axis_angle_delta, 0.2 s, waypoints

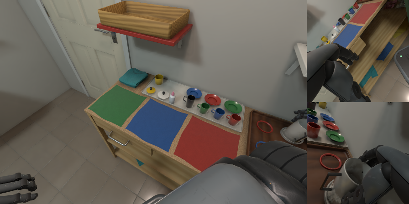R 73 -785 82, 24 12 -96, 96 -14 23, 66, tips 22 5 124, 28 90 124, 6 84 124, -19 118 117. L 312 280 183, 1 0 -100, -17 99 0, 96, tips 17 13 122, 29 -106 123, 6 -107 125, -18 -107 121. Base. Head -28 48. Camera 120 -37 603, 59 -31 -74, -47 -88 0

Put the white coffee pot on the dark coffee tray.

right position: 0.0 0.0 0.0; rotation: 0.89 0.43 0.10 0.1; gripper: 8.3; thumb: -0.5 -1.3 -0.1; index: -0.1 -0.6 0.2; middle: 0.0 1.5 0.0; ring: 0.0 0.0 0.0
left position: 0.0 0.0 0.0; thumb: 0.0 0.0 0.0
base: 0.0 0.0 0.0
head: 0.1 0.0
